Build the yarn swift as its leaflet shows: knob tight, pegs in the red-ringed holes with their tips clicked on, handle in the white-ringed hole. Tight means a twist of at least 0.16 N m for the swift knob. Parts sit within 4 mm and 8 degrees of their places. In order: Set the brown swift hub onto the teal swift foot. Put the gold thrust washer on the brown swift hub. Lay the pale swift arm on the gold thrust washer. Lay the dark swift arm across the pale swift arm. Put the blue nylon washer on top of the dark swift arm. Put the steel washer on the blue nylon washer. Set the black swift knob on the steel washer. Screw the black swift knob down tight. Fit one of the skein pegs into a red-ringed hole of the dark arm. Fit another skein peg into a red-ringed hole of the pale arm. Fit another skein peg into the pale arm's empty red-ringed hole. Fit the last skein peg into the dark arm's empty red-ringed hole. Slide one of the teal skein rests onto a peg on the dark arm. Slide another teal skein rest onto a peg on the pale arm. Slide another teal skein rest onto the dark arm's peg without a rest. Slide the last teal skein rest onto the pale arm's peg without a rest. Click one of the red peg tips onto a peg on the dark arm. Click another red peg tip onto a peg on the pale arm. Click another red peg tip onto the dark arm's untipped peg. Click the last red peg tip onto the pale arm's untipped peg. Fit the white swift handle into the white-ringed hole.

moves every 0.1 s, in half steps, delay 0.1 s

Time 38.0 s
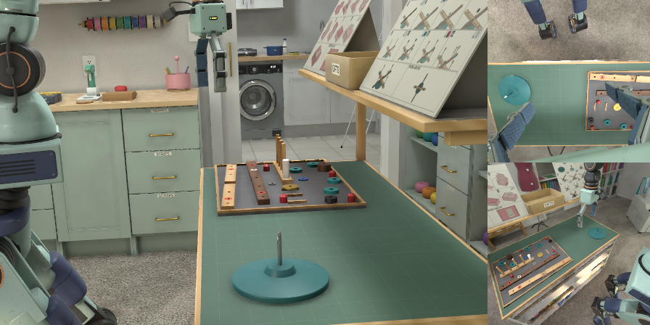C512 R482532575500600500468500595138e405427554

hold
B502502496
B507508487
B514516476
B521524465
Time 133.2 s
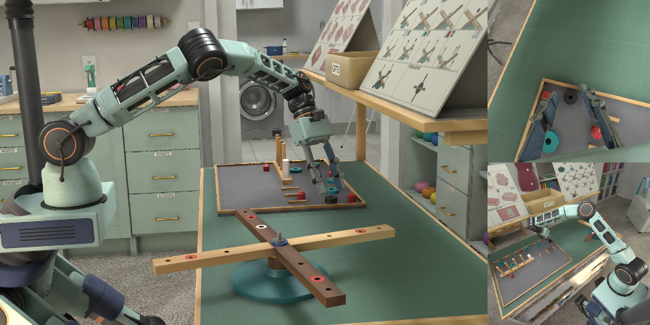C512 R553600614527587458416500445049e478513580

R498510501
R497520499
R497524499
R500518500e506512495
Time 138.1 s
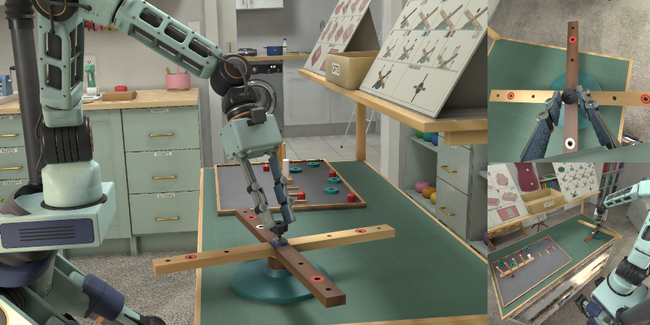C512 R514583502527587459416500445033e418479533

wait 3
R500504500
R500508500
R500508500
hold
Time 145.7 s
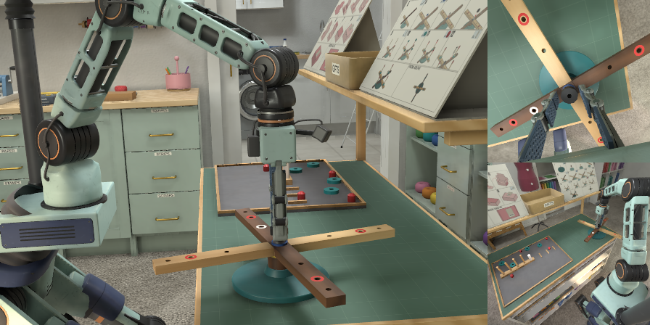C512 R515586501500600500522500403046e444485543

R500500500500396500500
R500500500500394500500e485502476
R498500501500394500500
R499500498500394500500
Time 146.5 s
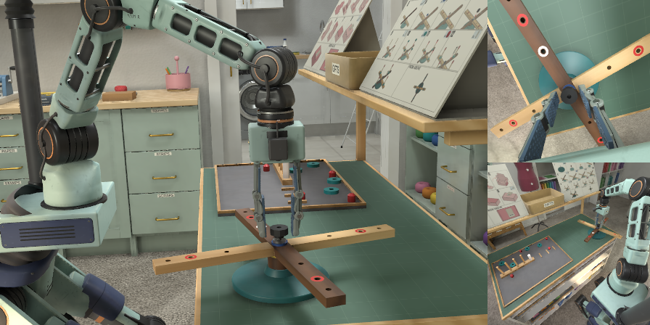C512 R515586501500600500599500512046e440486536

R499502498500396500500
R500500500500396500500
R500500500500396500500
R500500500500396500500e486510473
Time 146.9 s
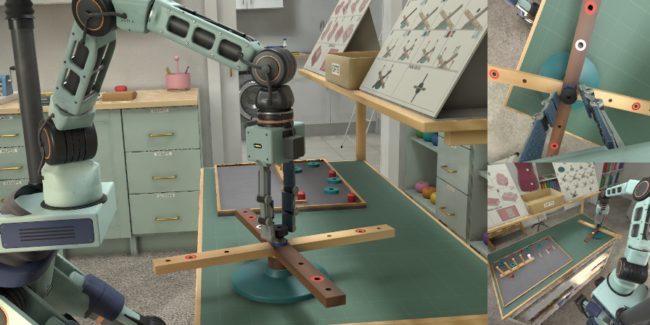C512 R515586501500600500561500579046e437487531

R500500500500396500500
R500500500500398500500
R500500500500394500500
R500500500500396500500e487516471
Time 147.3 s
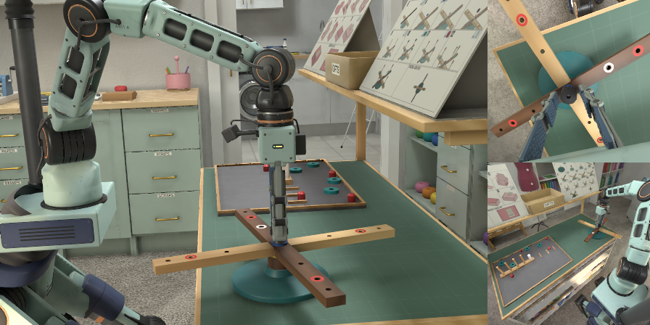C512 R515586501500600500487500599046e435490525

R500500500500398500500
R500500500500398500500
R500500500500396500500
R499500498500394500500
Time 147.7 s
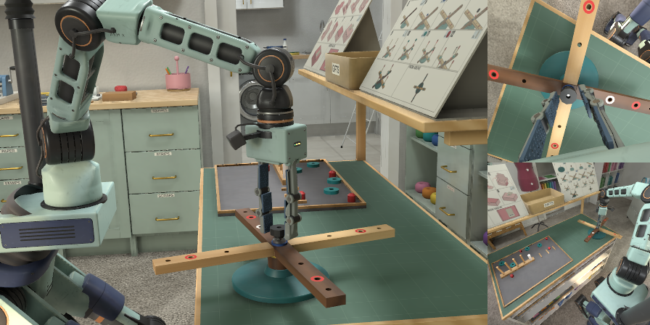C512 R515586501500600501415500553046e432494518

R500500500500396500500e487522471
R500500500500396500500
R500502500500396500500
R500500500500402500500
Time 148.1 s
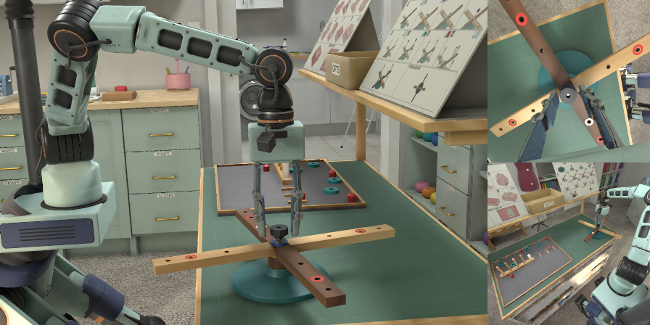C512 R515586501500600501402500478046e430498513

R500500500500438500500
R500500500
hold
R500500500500500500477
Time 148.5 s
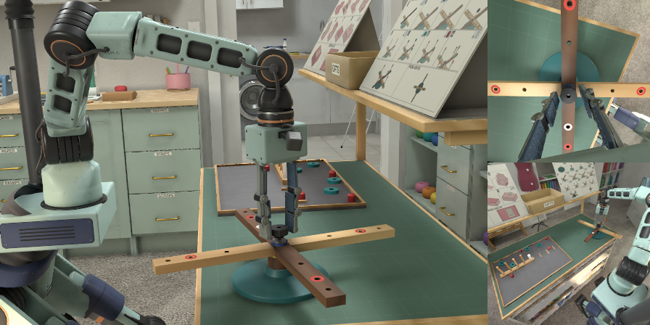C512 R515586501500600500417500444046e429500511

R500500500
hold
hold
hold
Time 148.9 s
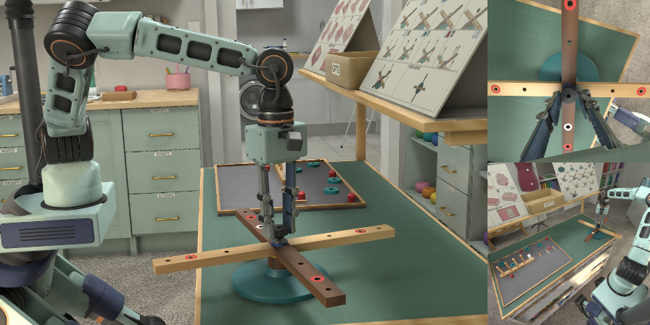C512 R515586501500600500417500444033e429500511

hold
R500500500500508500500
R500500500500544500500e500494504
R500500500500582500500
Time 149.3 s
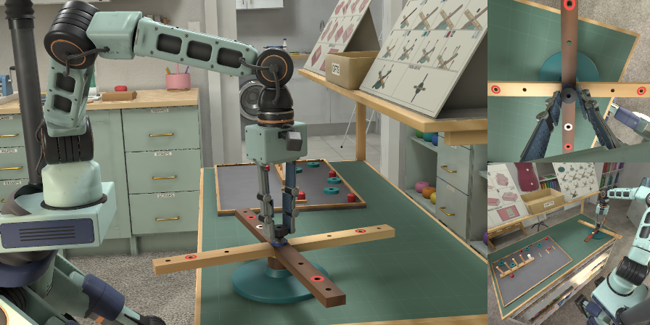C512 R515586501500600501416500445033e429500511

R498500501500602500500
R498500501500604500500
R498500501500604500500
R498500501500606500500e510484524
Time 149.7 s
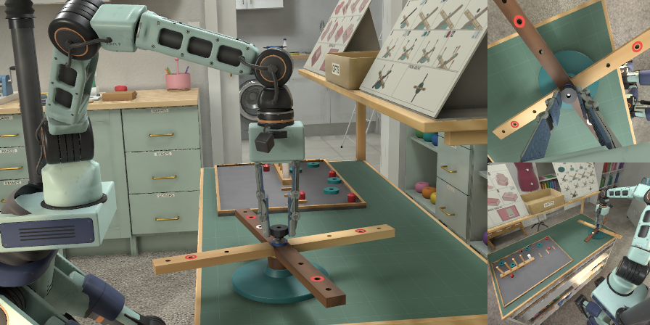C512 R515586501500600500401500511032e431495516

R498500501500606500500
R498500501500604500500
R498500501501604502500
R498500501501604502500
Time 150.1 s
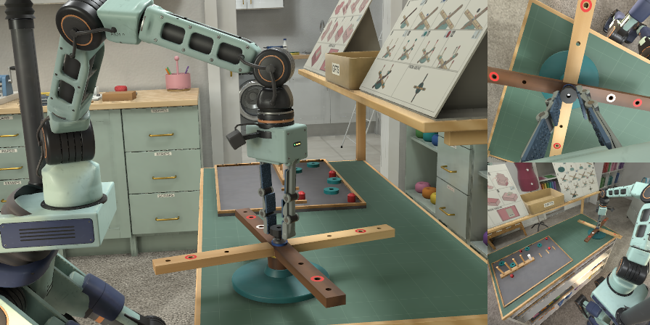C512 R515586501500600500445500584032e434491523

R498500501500606500500
R496500502500606500500e508490521
R496500502501604502500
R496500502503606501500
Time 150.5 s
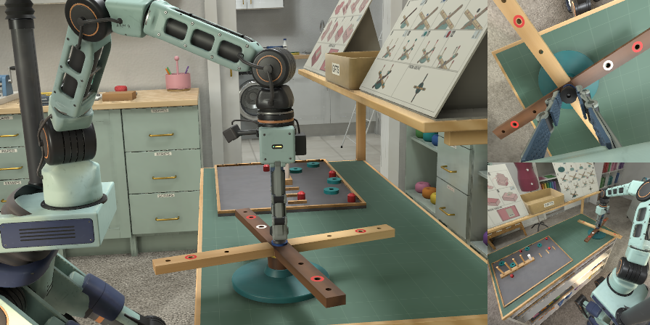C512 R515586501500600500511500599032e435489527

R496500502501604502500
R497500504501604502500
R497500504503606501500
R497500504503606501500e508494516
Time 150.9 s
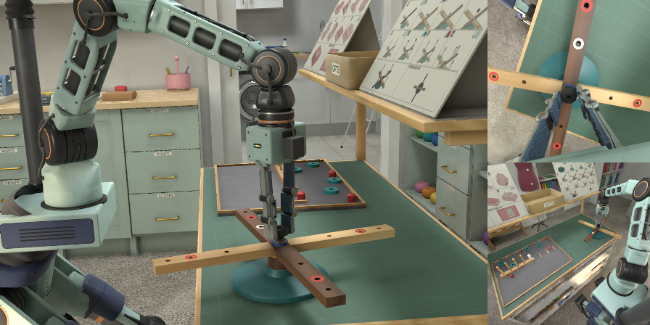C512 R515587501500600500578500563032e438487532

R497500504500602500500
R497500504500606500500
R499500503502604499500
R499498503502604499500
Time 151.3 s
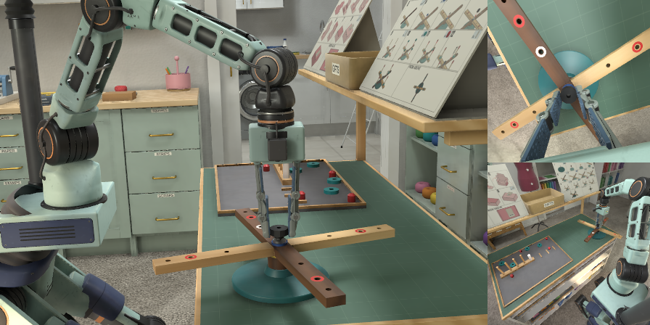C512 R515587501500600500599500489032e441486537

R499498503500604500500e508498516
R500498504500604500500
R499498503500606500500
R499498503500606500500
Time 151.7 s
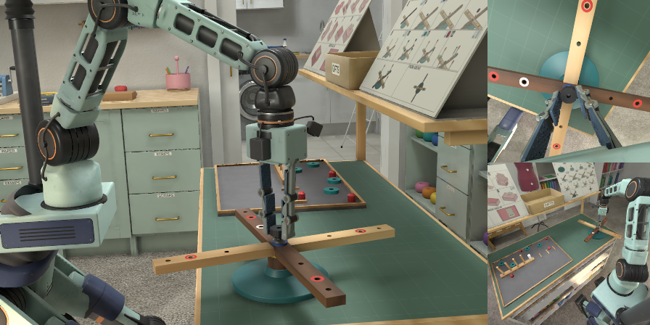C512 R515587501500600500554500416032e444485542

R499498503500604500500
R499498503501598502500
R499498503500562500500
R499498503500520500500
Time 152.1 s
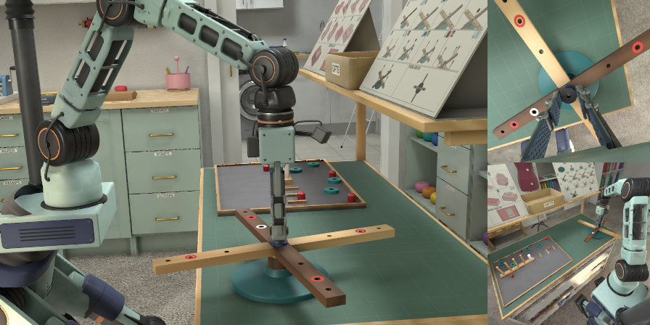C512 R515587501500600501490501400032e446485545

hold
hold
R499498503500500500512
hold
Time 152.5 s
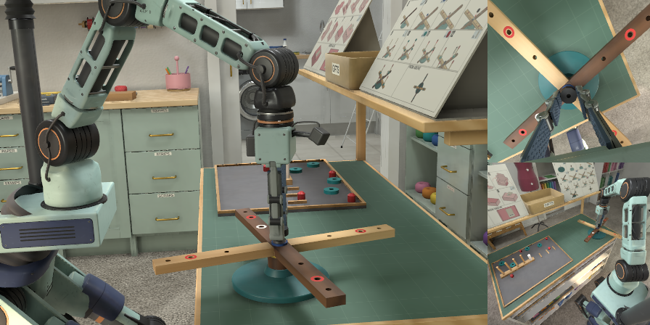C512 R515587501500600500481500402032e446485546

hold
hold
R502502499501476502500
R500502500501434502500e492502479
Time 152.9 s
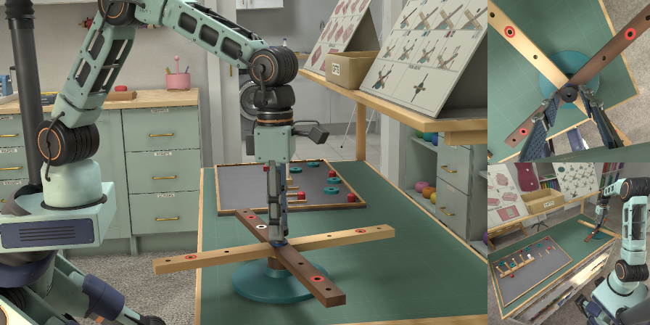C512 R515586501500600500483500401045e446485546

R500500500500406500500
R499498498501398497500
R500500500502396499500
R500502500500396500500
